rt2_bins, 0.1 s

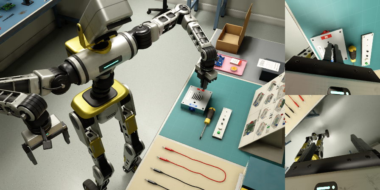R 310 -394 1199, 0 0 -100, 0 -100 0, 110. L 289 434 946, 1 1 -100, 99 -11 1, 8. Base. Camera 936 -515 2005, -54 45 -71, 65 76 -2

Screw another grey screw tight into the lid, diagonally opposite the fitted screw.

0 128 128 128 128 128 128 0 116 127 126 128 128 169 254 128 128 128
